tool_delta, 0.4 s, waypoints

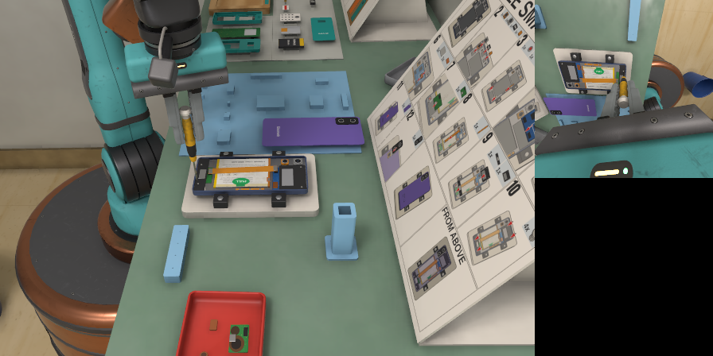R -116 385 535, 0 100 0, -97 0 -26, 15. Camera 1364, -2 66 75, 100 3 0

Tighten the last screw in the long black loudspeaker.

R500499506500500564485
